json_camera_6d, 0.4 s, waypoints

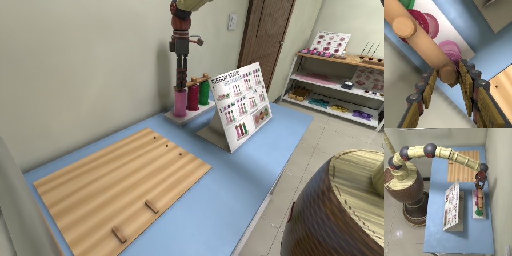R -53 -214 831, -5 83 55, 20 55 -81, 38. Base. Camera 1262, 5 -83 -55
{"arm": {"position": [-0.053, -0.214, 0.831], "rotation": [0.980, -0.069, 0.189, 0.196, 0.549, -0.813], "gripper": 0.038}, "base": [0.000, 0.000, 0.000]}

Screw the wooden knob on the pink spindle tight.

{"arm": {"position": [-0.052, -0.213, 0.831], "rotation": [0.367, -0.500, 0.784, 0.929, 0.245, -0.278], "gripper": 0.038}, "base": [0.000, 0.001, 0.000]}
